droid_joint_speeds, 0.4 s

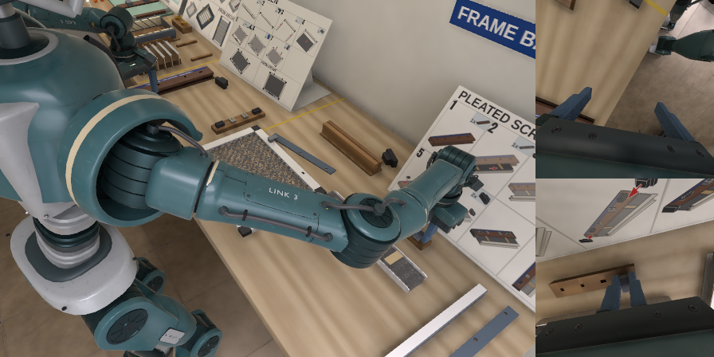R joints 61 55 -66 56 -103 80 13, 515 -503 882, 0 -1 -100, -25 -97 1, 15. L joints 72 77 -81 131 -98 87 -37, 329 300 981, -1 1 -100, -100 0 1, 110. Torso joints 459. Base. Camera -115 -597 1577, 53 48 -70, 67 -74 1

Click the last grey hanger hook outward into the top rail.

[0.12, 0.09, 0.00, 0.34, 0.02, 0.20, -0.32, 1.00, 0.00, 0.00, 0.00, 0.00, 0.00, 0.00, 0.00, 0.00, 0.000, 0.000, 0.000, 0.000]
